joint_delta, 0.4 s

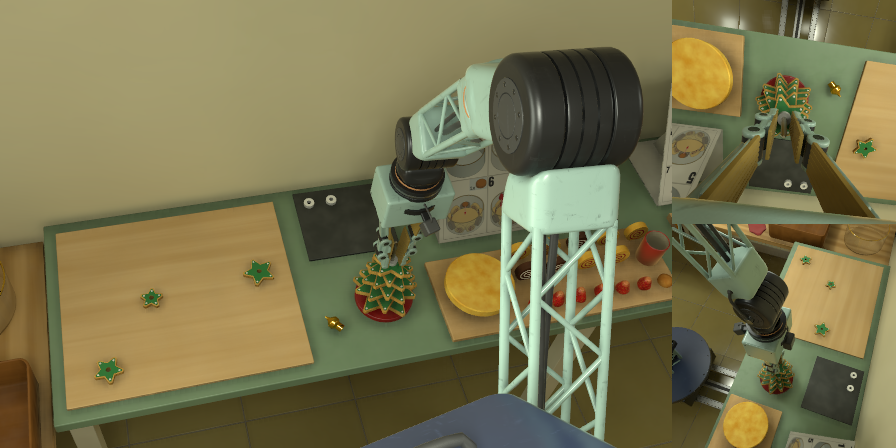R joints 4 30 116 1 30 -4, 716 -43 157, 7 0 -100, 0 100 0, 21. Torso joints 148. Base. Camera -92 374 1424, 57 -21 -80, -24 -97 8

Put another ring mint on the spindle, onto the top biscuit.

R500500501500497500540 B500500500
